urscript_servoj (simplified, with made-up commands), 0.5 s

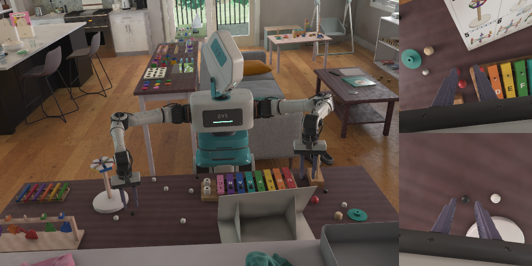R joints 107 70 -116 88 -84 80 5, 463 -461 795, 0 0 -100, 19 -98 0, 41. L joints 117 55 -107 86 105 -96 21, 495 350 934, 0 0 -100, -16 -99 0, 37. Torso joints 248. Base. Camera 1806 -52 1830, -89 -4 -45, -1 100 -7
right: servoj([1.8692, 1.2150, -2.0239, 1.5304, -1.4591, 1.4001, 0.0870])
right: rq_move(173)
left: servoj([2.0443, 0.9524, -1.8761, 1.5092, 1.8297, -1.6708, 0.3691])
left: rq_move(182)
set_torso([0.248])
set_base([0.000, 0.000, 0.0000])

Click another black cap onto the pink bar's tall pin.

right: servoj([1.7910, 1.2042, -2.0368, 1.5181, -1.4757, 1.3128, 0.0883])
set_base([0.000, 0.000, 0.0003])
